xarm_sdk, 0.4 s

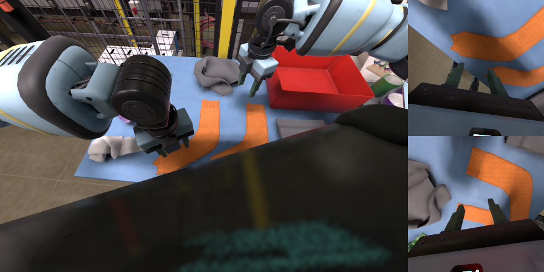R 480 -269 144, 0 0 -100, -99 -16 0, 54. L 334 16 139, -1 -1 -100, 15 -99 1, 54. Base. Head -17 63. Camera 175 -19 489, 43 -13 -89, -30 -95 0
right.set_servo_cartesian([479.5, -268.6, 144.1, -179.9, 0.1, -81.1])
right.set_gripper_position(417)
left.set_servo_cartesian([334.2, 16.4, 138.8, 179.6, 0.4, 8.6])
left.set_gripper_position(417)
base.move(0.0, 0.0, 0.0)
head.move(-17.3, 63.0)

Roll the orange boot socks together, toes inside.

right.set_servo_cartesian([476.2, -302.1, 117.9, -180.0, 0.2, -96.6])
right.set_gripper_position(348)
left.set_servo_cartesian([305.2, -36.3, 110.6, 179.8, 0.4, 10.0])
left.set_gripper_position(348)
base.move(-0.1, -0.2, 0.0)
